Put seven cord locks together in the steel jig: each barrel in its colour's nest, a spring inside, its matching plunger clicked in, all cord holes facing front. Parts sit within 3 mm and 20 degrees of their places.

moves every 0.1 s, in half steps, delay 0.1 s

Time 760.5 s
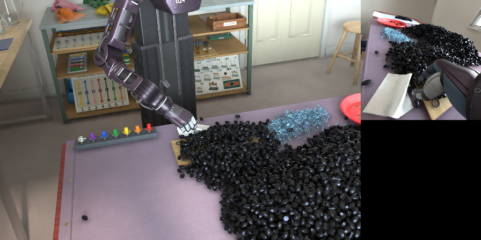C530 R493672542526590536581500442015t513520604i513558605m505537562r492534555l482533550e422621590

hold
hold
hold
hold
hold
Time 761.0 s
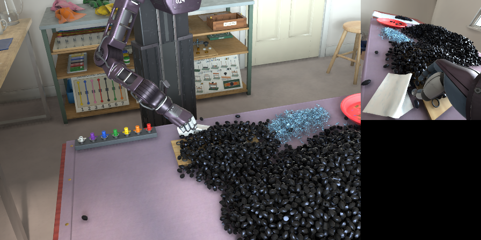C530 R493672542526590536581500442015t513520604i513558605m505537562r492534555l482533550e422621590

hold
hold
hold
hold
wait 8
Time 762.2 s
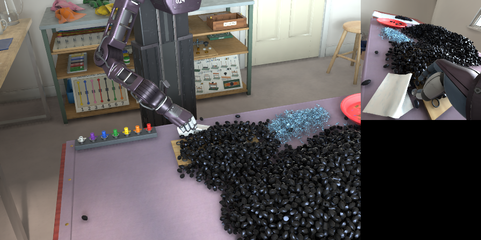C530 R493672542526590536581500442015t513520604i513558605m505537562r492534555l482533550e422621590

hold
hold
hold
hold
hold
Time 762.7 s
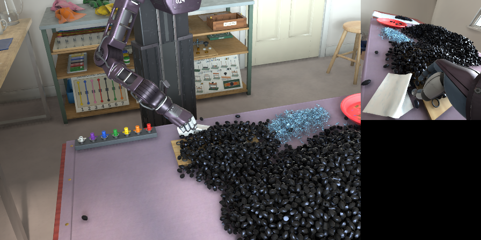C530 R493672542526590536581500442015t513520604i513558605m505537562r492534555l482533550e422621590

hold
hold
hold
hold
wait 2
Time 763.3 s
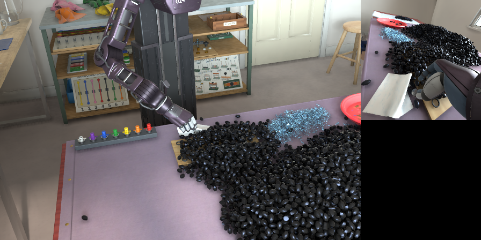C530 R493672542526590536581500442015t513520604i513558605m505537562r492534555l482533550e422621590

hold
hold
hold
hold
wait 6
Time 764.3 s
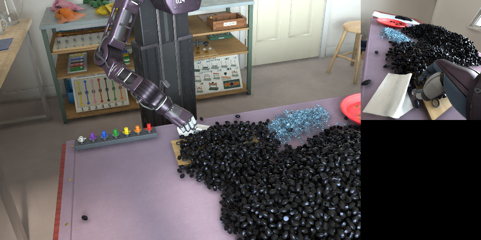C530 R493672542526590536581500442015t513520604i513558605m505537562r492534555l482533550e422621590

hold
hold
hold
hold
hold
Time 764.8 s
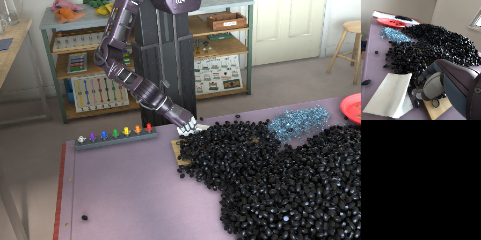C530 R493672542526590536581500442015t513520604i513558605m505537562r492534555l482533550e422621590

hold
hold
hold
hold
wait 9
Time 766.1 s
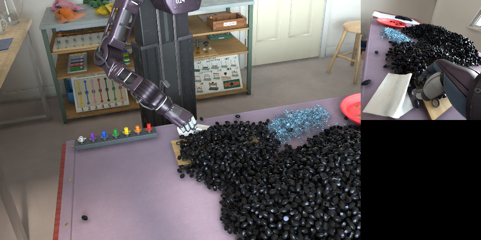C530 R493672542526590536581500442015t513520604i513558605m505537562r492534555l482533550e422621590

hold
hold
hold
hold
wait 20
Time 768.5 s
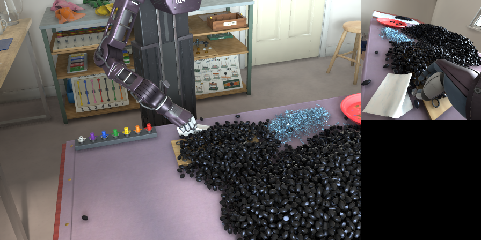C530 R493672542526590536581500442015t513520604i513558605m505537562r492534555l482533550e422621590

R508506508495486502500t500505500i500496500
R516512513489470506500
R521514513486464507500t500505500i500495500
R521514513486466507500t500502500i500498500
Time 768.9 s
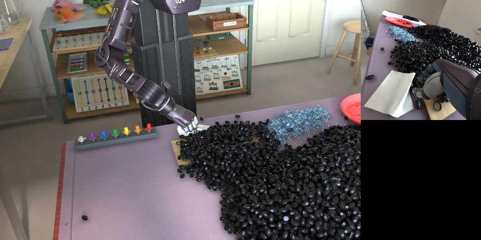C530 R495674544517593534590500456008t513525604i513554605m505537562r492534555l482533550e424621587

R515516511491478505500t500502500i500498500m500500499r500500499l500500499
R512516507497490503500i500498500m500499500r500499500l501500500
R509512504t500502499m500500499l500500499
R507512503t500502499i500498499m500500501r500500501l500500501
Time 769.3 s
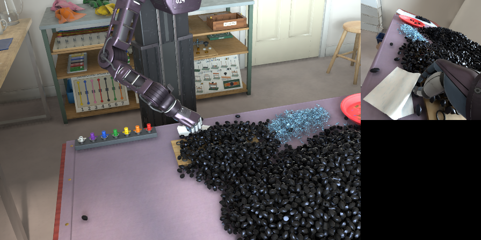C530 R497678545512594532594500465005t513527604i513552605m505536562r492534555l482533549e427622585

R507510503t499500500i500499500
R507508503t500499500i500501500
R506506502t500499501
hold
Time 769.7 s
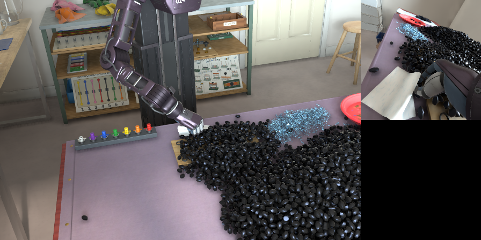C530 R498679545512594532594500465004t513527604i513551605m505537563r492534556l482533550e428623586

R494500498
R489500495t499501500i500498500m500500499r500500499l500500499
R483502495t499499500i500500501m499500500r499500500l501500500
R480504496
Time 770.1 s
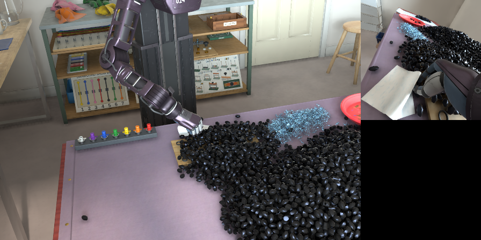C530 R496679545512594532594500465003t514529604i513551605m505537562r492534555l482533550e427622585

R482504497i500501500
Rt498498500
hold
Rt498499500
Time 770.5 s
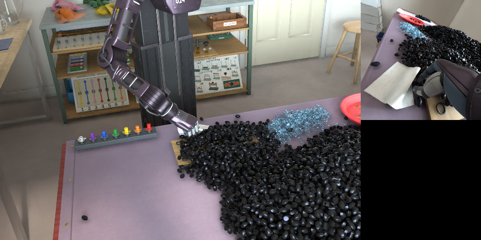C530 R494680544512594532594500465006t513526604i513552605m505537563r491534555l482533550e426622585

R502500501i499500500r501500500
Rt498500500
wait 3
Rt498501500
hold
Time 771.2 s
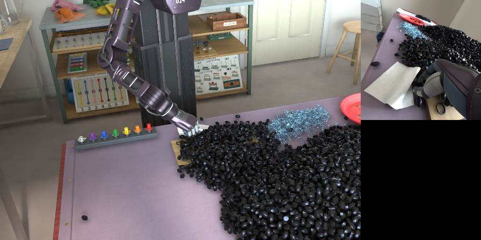C530 R494680544512594532594500465006t513526605i513552605m505537563r492534556l483533550e426622585

hold
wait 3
Rt499501500
hold
hold
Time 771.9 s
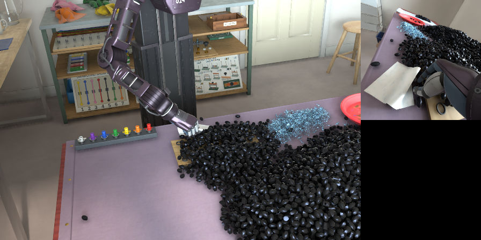C530 R494680544512594532594500465005t512527605i513552605m505537563r492534556l483533550e426622585

hold
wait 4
Rt498500499
hold
hold
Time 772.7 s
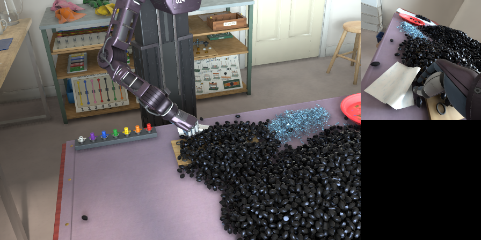C530 R494680544512594532594500465005t512527604i513552605m505537563r492534556l483533550e426622585

hold
Rt499500500
hold
hold
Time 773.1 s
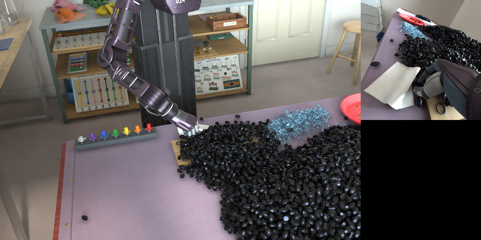C530 R494680544512594532594500465005t512527604i513552605m505537563r492534556l483533550e426622585

hold
hold
Rt499501501
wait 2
Rt499500500
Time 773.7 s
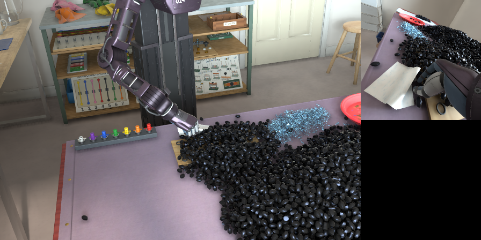C530 R494680544512594532594500465005t513527605i513552605m505537563r492534556l483533550e426622585

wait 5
Rt498500499
hold
hold
hold
hold
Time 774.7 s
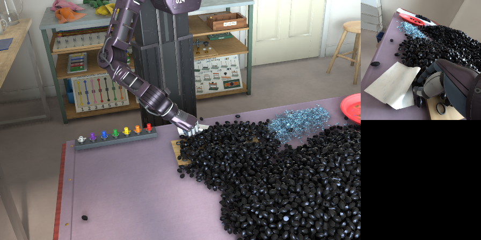C530 R494680544512594532594500465005t512527604i513552605m505537563r492534556l483533550e426622585

hold
Rt499501500
hold
hold
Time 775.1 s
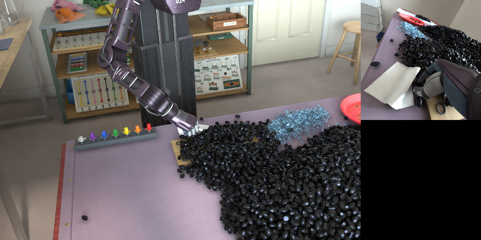C530 R494680544512594532594500465005t513527604i513552605m505537563r492534556l483533550e426622585

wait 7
Rt499500501
hold
hold
hold
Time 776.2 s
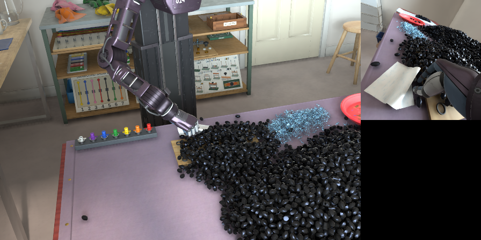C530 R494680544512594532594500465005t513527605i513552605m505537563r492534556l483533550e426622585

hold
Rt498500499
hold
hold
hold
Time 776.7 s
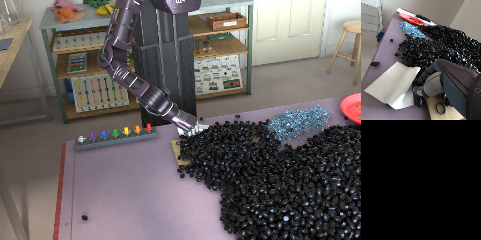C530 R494680544512594532594500465005t513527604i513552605m505537563r492534556l483533550e426622585

hold
hold
hold
hold
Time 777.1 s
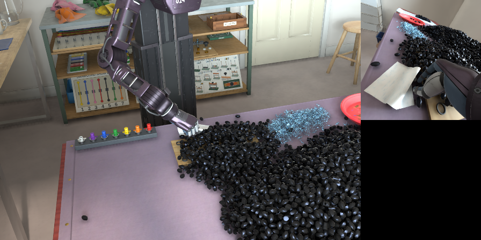C530 R494680544512594532594500465005t513527604i513552605m505537563r492534556l483533550e426622585

hold
hold
hold
hold
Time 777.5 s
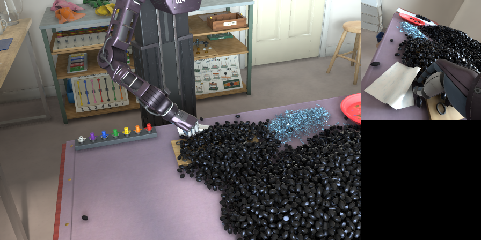C530 R494680544512594532594500465005t512526604i513552605m505537563r492534556l483533550e426622585

hold
hold
Rt499501500
hold
